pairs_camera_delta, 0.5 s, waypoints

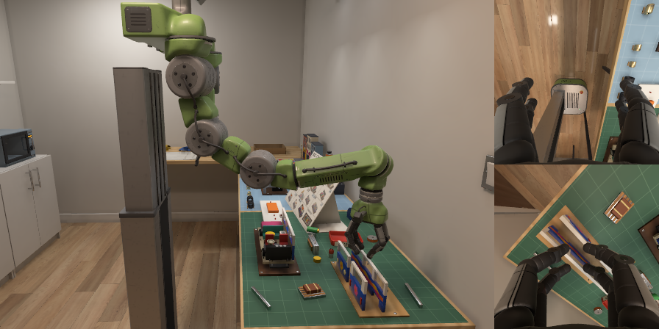R 334 240 925, 0 97 24, -78 -15 61, 20, tips 18 -18 146, 18 18 147, -18 18 146, -18 -18 147. L -190 -8 1722, 0 97 23, 100 -1 5, 126, tips 18 74 147, 18 -74 147, -18 -74 147, -18 74 147. Base. Camera 1407, 0 -97 -24

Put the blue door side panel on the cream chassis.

R: position x=+31 y=+14 z=-21 rotation rx=+0.0 ry=-35.4 rz=-9.0 grip=+1 thumb thumb_x=+0 thumb_y=+0 thumb_z=+0 index index_x=+0 index_y=+0 index_z=+0 middle middle_x=+0 middle_y=+0 middle_z=+0 ring ring_x=+0 ring_y=+0 ring_z=+0 | L: position x=+0 y=+0 z=+0 | base forward=+0 left=+0 turn_left=+0.0
